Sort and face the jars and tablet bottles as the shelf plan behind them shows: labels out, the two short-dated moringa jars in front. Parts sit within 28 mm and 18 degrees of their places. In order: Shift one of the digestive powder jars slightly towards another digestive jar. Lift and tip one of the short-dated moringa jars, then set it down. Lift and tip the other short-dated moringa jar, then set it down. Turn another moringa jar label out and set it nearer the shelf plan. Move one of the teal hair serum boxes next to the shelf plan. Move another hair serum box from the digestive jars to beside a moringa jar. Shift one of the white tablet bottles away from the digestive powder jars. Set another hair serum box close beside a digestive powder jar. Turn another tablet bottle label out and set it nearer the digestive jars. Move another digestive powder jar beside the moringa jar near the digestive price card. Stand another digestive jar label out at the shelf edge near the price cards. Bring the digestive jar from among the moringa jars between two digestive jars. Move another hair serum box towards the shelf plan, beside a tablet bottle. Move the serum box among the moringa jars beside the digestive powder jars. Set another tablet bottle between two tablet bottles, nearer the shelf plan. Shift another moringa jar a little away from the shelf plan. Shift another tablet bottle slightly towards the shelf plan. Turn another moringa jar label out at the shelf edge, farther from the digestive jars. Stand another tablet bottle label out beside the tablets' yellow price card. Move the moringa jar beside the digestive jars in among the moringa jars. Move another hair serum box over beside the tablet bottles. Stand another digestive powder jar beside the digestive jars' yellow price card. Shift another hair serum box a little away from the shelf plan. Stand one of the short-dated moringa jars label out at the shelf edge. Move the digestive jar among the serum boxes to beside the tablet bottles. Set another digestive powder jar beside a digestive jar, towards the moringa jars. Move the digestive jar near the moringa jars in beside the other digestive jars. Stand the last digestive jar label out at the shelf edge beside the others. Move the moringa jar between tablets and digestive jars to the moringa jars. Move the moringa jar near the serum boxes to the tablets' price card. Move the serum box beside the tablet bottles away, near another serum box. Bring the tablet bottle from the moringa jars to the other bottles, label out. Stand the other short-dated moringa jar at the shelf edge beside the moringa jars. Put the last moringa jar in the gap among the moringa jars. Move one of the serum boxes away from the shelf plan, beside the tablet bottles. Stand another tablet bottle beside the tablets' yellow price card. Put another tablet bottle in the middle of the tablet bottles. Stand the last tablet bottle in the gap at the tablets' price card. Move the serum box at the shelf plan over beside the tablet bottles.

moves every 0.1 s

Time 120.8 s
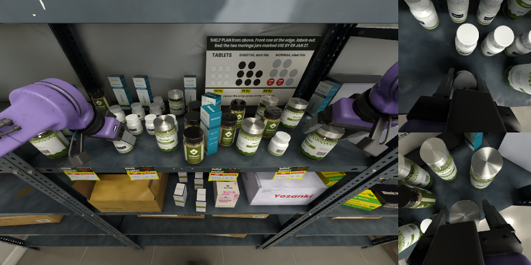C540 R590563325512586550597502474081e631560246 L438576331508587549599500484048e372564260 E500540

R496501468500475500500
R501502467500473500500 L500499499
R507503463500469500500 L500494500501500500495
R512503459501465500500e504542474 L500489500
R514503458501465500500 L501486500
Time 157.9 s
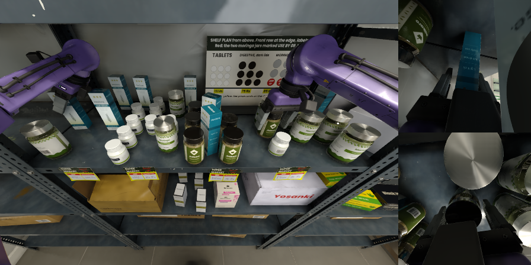C540 R562571344496599509599503513084e611543275 L376560358433574495507500400057e398538280 E500540

R502499503
hold
hold
hold
hold
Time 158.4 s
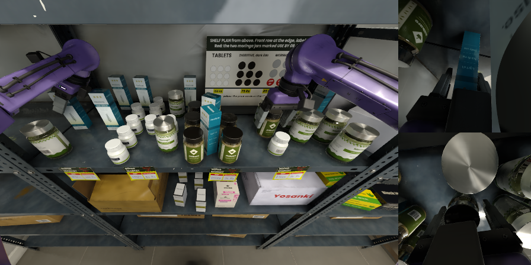C540 R562571346496599510599503512084e611543275 L376560358433574495507500400057e398538280 E500540

hold
R500500505499501499500 L498494499501500501500
R500501511498502498500 L495488499503499504500
R503503524496505498500 L489477500508498509500e501491492
R506504535494507498500 L484470501512498514500
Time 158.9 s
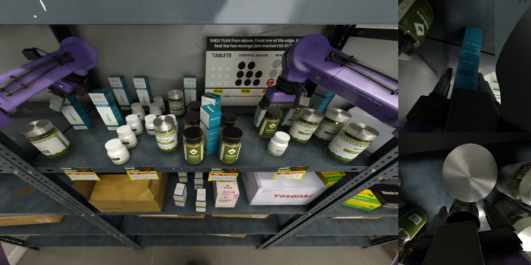C540 R562571350497600508600502509084e607542279 L375556358430571497508505400057e398537280 E500540

R509506541494507498500 L486468500517498515500
R510506539495505498500 L492472499519498514500
R507506530497503499500e474506523 L502477497521499511500
R503505520499502499500 L510482494522499508500
R501503510 L517489489521499504500
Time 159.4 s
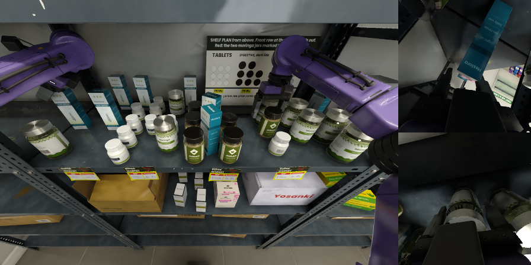C540 R566574364500600500600500502084e594543289 L373544357417554514507535407057e394533271 E500540

R501501504500501500476 L521495482519499500500
L527501473520499494500e482498471
R500499499500500500500 L532505466521499489500
L534512466520499484500
L533518468517499481500
